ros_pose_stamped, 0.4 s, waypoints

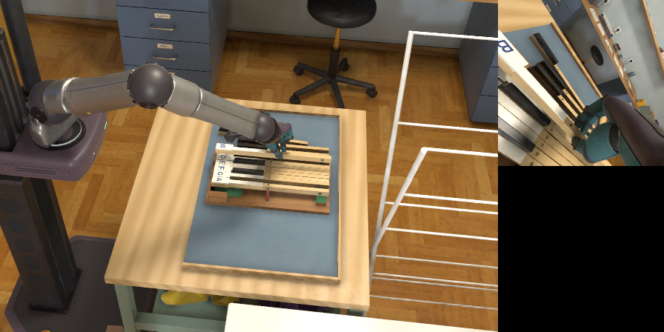R 649 152 105, 34 1 -94, -2 100 0, 7, tips 15 36 124, 23 58 125, 6 58 125, -10 42 56, -22 42 51. Base. Camera 685 -1218 1456, -6 69 -72, 99 11 2
pose: {position: {x: 0.6487, y: 0.1521, z: 0.1047}, orientation: {x: -0.011, y: 0.985, z: 0.002, w: 0.171}}
gripper: {position: 0.0073}
thumb: {thumb_x: 0.0149, thumb_y: 0.0358, thumb_z: 0.1236}
index: {index_x: 0.0233, index_y: 0.0581, index_z: 0.1253}
middle: {middle_x: 0.0057, middle_y: 0.0581, middle_z: 0.1251}
ring: {ring_x: -0.0096, ring_y: 0.0423, ring_z: 0.0562}
little: {little_x: -0.0218, little_y: 0.0416, little_z: 0.0507}
base: {forward: 0.0000, left: 0.0000, turn_left: 0.000}

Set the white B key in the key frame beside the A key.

pose: {position: {x: 0.6495, y: 0.0502, z: 0.1001}, orientation: {x: -0.012, y: 0.986, z: -0.001, w: 0.166}}
gripper: {position: 0.0000}
thumb: {thumb_x: 0.0171, thumb_y: 0.0516, thumb_z: 0.1174}
index: {index_x: 0.0218, index_y: 0.0491, index_z: 0.1221}
middle: {middle_x: 0.0060, middle_y: 0.0506, middle_z: 0.1215}
ring: {ring_x: -0.0098, ring_y: 0.0417, ring_z: 0.0567}
little: {little_x: -0.0211, little_y: 0.0409, little_z: 0.0511}
base: {forward: -0.0001, left: 0.0003, turn_left: 0.000}
